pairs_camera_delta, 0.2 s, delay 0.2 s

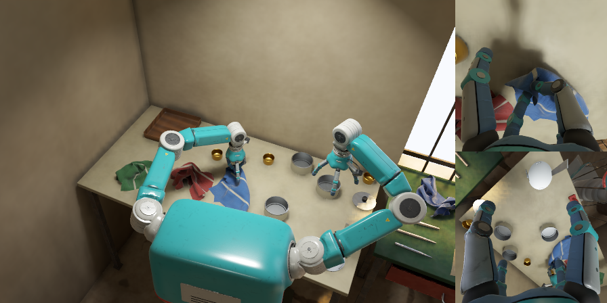R 377 90 1491, 0 71 71, -96 -19 20, 126, tips 0 -73 123, 72 0 123, 0 72 123, -72 0 123. L 34 74 1898, 0 71 70, 99 -10 11, 0, tips 0 10 121, 75 0 122, 0 -2 124, -75 0 122. Base. Camera 1460, 0 -71 -71

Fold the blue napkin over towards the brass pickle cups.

R: position x=+0 y=+0 z=+0 | L: position x=+7 y=+7 z=+42 rotation rx=+0.2 ry=+0.0 rz=-0.1 thumb thumb_x=+0 thumb_y=-29 thumb_z=-25 index index_x=+0 index_y=+0 index_z=+0 middle middle_x=+0 middle_y=+41 middle_z=-53 ring ring_x=+0 ring_y=+0 ring_z=+0
